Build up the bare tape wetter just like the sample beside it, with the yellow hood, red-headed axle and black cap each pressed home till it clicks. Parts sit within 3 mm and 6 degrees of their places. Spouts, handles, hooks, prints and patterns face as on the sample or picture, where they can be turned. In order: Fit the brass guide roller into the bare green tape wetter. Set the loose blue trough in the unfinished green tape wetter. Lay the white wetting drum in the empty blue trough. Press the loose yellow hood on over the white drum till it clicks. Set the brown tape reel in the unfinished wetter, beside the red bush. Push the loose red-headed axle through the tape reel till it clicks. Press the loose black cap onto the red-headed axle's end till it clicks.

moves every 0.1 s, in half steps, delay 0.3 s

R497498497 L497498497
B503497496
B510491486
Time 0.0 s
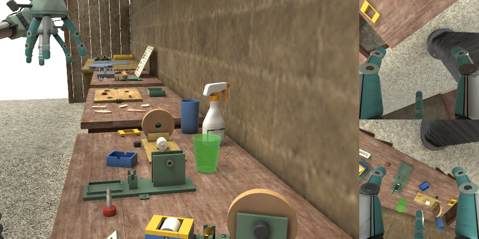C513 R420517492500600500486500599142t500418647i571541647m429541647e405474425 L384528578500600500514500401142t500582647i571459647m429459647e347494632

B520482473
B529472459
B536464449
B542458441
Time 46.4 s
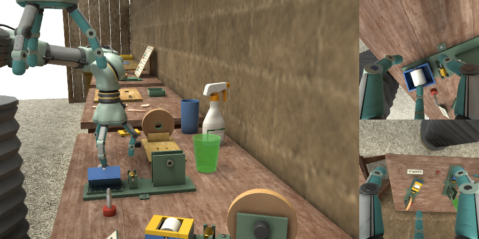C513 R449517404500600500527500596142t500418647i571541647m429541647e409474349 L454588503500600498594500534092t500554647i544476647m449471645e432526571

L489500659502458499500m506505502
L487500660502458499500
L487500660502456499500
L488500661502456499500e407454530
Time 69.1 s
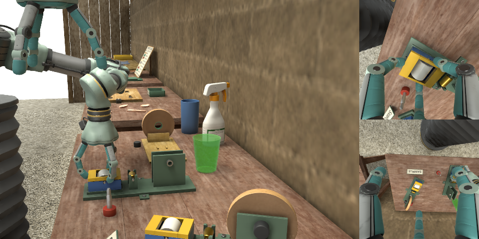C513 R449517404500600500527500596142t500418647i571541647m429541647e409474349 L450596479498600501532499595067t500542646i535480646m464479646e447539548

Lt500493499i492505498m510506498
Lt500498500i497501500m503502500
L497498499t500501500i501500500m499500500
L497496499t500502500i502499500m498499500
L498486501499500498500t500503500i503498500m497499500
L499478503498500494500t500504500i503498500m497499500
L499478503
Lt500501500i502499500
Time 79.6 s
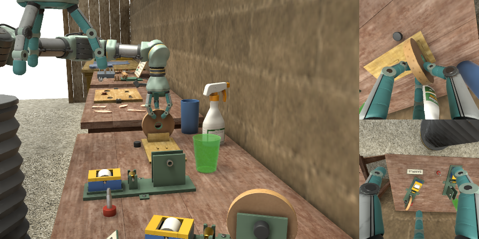C513 R449517404500600500527500596142t500418647i571541647m429541647e409474348 L482581596500600500480500598023t500518647i517489647m483489647e412517585

L497480499
L497462499
L497440497
L496428491
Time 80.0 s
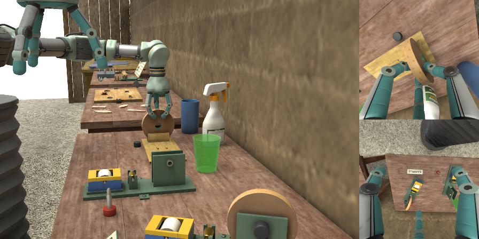C513 R449517404500600500527500596142t500418647i571541647m429541647e409474348 L482581596500600500480500598023t500518646i517489647m483489647e412517585

L500428466
L506434438
L510448404e520492492
L512460382e528496489
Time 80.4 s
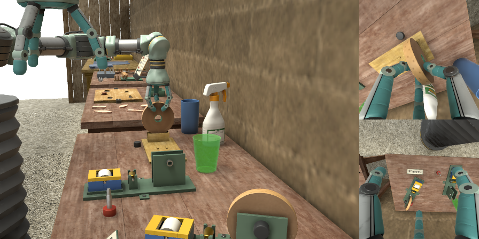C513 R449517404500600500527500596142t500418647i571541647m429541647e409474348 L482571594500600500480500598023t500518646i517489647m483489647e411515585

L513470364e538498483
L515474350
L516476343
L517476339
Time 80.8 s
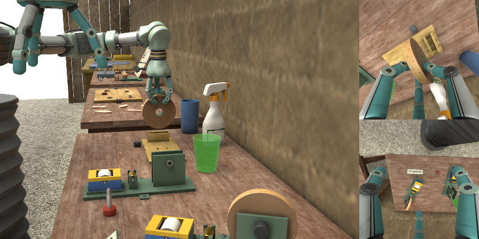C513 R449517404500600500527500596142t500418647i571541647m429541647e409474348 L484564577500600500480500598023t500518646i517489647m483489647e414514584

L516478337
L516478337
L516478337
L518480336
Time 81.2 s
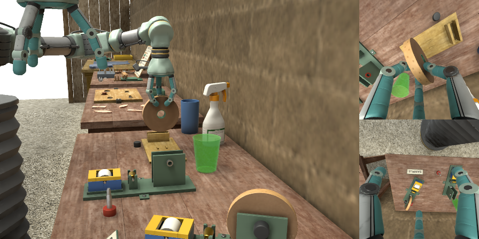C513 R449517404500600500527500596142t500418647i571541647m429541647e409474348 L487561554500600501480500598023t500518646i517489647m483489647e421515580

L516478337
L517480339e586496406
L514480349e579488405
L515482361e571484406
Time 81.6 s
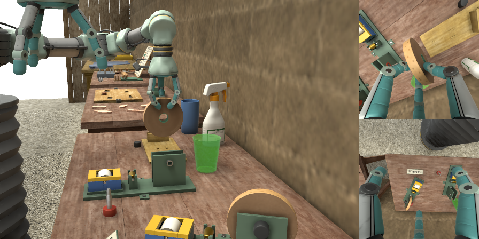C513 R449517404500600500527500596142t500418647i571541647m429541647e409474348 L491558524500600500480500598023t500518646i517489647m483489647e438516566

L511486380
L509490396
L506496416e537490436
L504500434
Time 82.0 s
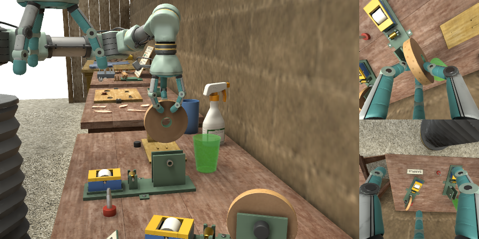C513 R449517404500600500527500596142t500418647i571541647m429541647e409474348 L494556502500600500480500598023t500518646i517489647m483489647e447515555

L501502459
hold
hold
L497496499
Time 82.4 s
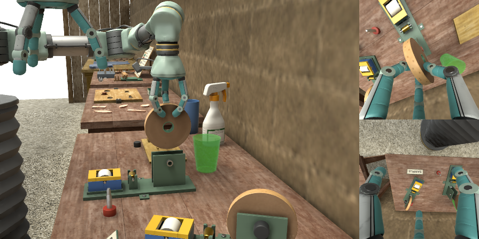C513 R449517404500600500527500596142t500418647i571541647m429541647e409474349 L496556488500600500480500598023t500518646i517489647m483489647e454513543

hold
hold
L496516501496500500500
L495538504493502498500
L493566505493502498500
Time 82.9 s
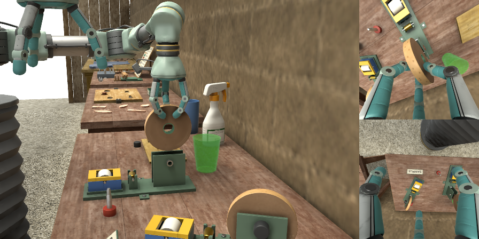C513 R449517404500600500527500596142t500418647i571541647m429541647e409474349 L496556487500600500480500598023t500518646i517489647m483489647e455513542

L494582502
L496586500
L497580499
L497564499
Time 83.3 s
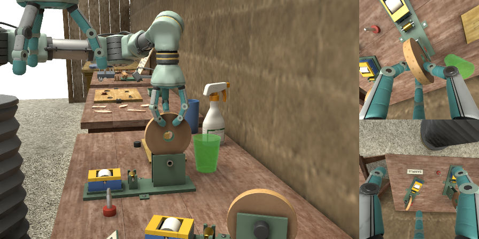C513 R449517404500600500527500596142t500418647i571541647m429541647e409474349 L495565488501600497481503598023t500518646i517489647m483489647e453520545

L497548499
L496528500
hold
hold
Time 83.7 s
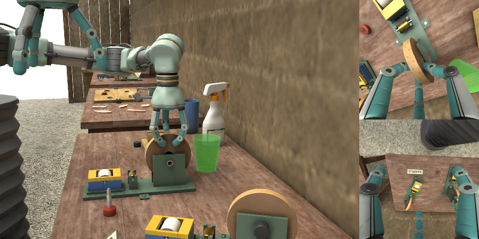C513 R449517404500600500527500596142t500418647i571541647m429541647e409474349 L495578488501600497480504598023t500518646i517489647m483489647e452528545

hold
R501520514500498500500t500504500i497498500m503498500 Lt500499500i500501500m500501500
R505546530500496500500t500512500i490494500m510494500
R512578553500494500500i490494500m510494500 L497494499t500501500i501500500m499500500
R515600567500492500500t500510499i491495499m509495499 L497494499t500501500i502499500m498499500
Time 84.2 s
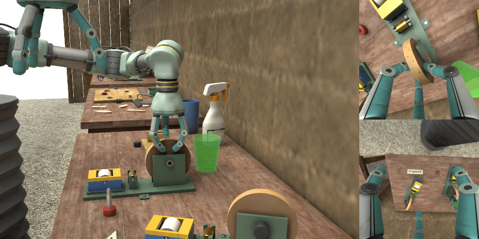C513 R449517404500600500527500596142t500418647i571541647m429541647e409474349 L495580488501600496481504598023t500518646i517489647m483489647e451529545

R519618581500490500500t500507500i491495500m509495500 L497490499t500502499i503499499m497499499
R521626586502490499500t500505500i490495500m510495500 L497482499t500503499i504498500m496498500
R520630589502488499500t500505500i490494500m510494500 L497462499t500506500i505498500m495498500
R520632589502488499500t500506500i490494500m510494500 L497438499t500505500m496498500
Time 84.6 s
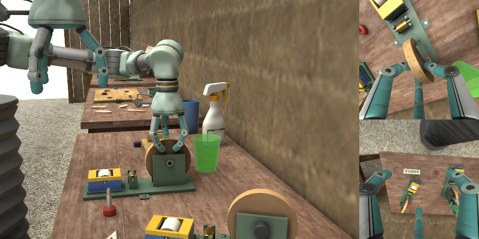C513 R451527411499600500525500597123t500431647i560534647m440534647e415481352 L495579488501600497480504598026t500521647i518488647m482489647e452529545

R522632588501488497500t500507500i490494500m510494500 L497410497i502500500
R521630586501488497500t500508500i490494500m510494500 L497392497
R519622581501488497500t500509500i490494500m510494500 L497390499
R518614573502490499500t500509500i490494500m510494500 L497398499m500501500
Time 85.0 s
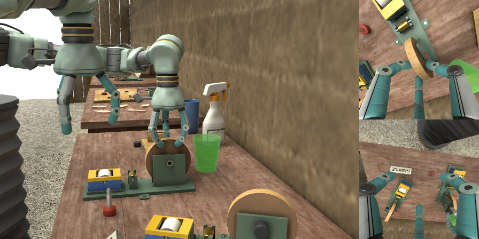C513 R456552428499600500517500598097t500439647i547527647m453527647e427499366 L495573488501600496480504598037t500527647i523486647m477486647e452523545

R512600560500492500500t500509500i489494500m511494500 L496416500
R511588549500494500500t500510500i489494500m511494500 L495434498
R507572534t500512500i490495500m510495500 L497458497
R505558524501498497500t500512500i495497500m505497500 L497476497
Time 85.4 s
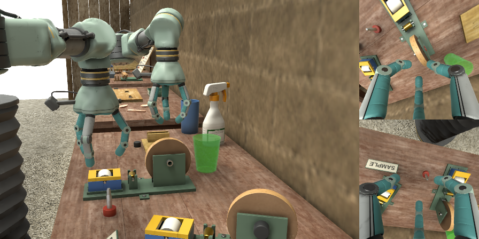C513 R459570440500600500512500599075t500448647i537521647m463521647e431509375 L496558488501600496480504598038t500527647i523486647m476486647e453515545

R500536511t500512500i497498500m503498500
R500518504t500502500i496497499m504497499
Rt500509497i486492494m514492494
Rt500503500i499499500m501499500
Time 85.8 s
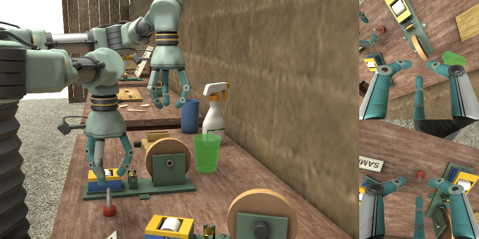C513 R461584447499600500509500600049t500462647i525515647m475515647e433518383 L495549488501600496481504598038t500527647i523486647m476487647e454510544

Rt500509498i492496497m508496497
Rt500500502i507504503m493504503
Rt500500501
hold
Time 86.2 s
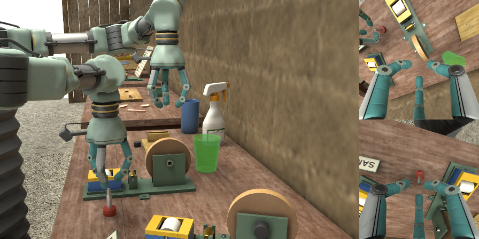C513 R462587448500600500509500600031t500471646i518510645m482510645e433520384 L495549488501600496481504598038t500527647i523486647m476487647e454509544

R495494498
hold
R495494498
R495496498
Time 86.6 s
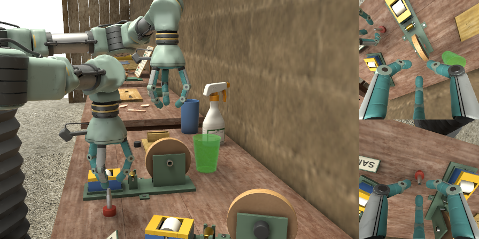C513 R462587448500600500509500600039t500472647i523513647m477513647e433520384 L495549488501600496481504598038t500527647i523486647m476487647e454509544

hold
hold
hold
R497508499500498500500t500505500i495497500m505497500
R498520501
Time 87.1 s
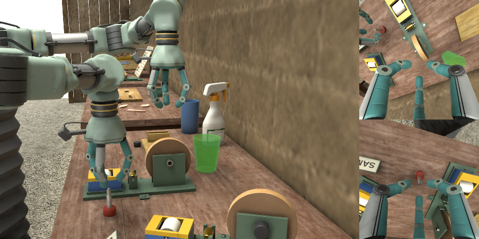C513 R461586448500600500509500600039t500472647i524514647m476514647e432520383 L495549488501600496481504598038t500527647i523486647m476487647e454509544

R496534501t500505500i495497500m505497500
R496540501t500505500i495497500m505497500
R496542500t500505500i495497500m505497500
R497540499t500505500i495497500m505497500
R497534499t500505500i495497500m505497500
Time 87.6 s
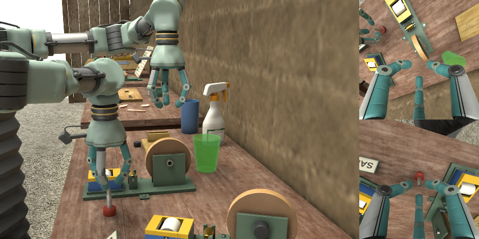C513 R461590448500600500508500600028t500477647i519511647m481511647e432523384 L495549488501600496481504598038t500527647i523486647m476487647e454509544

R497526499t500505500i495497500m505497500
R497514499t500505500i495497500m505497500
Rt500505500i495497500m506497500
Rt500501500i498499499m502499499
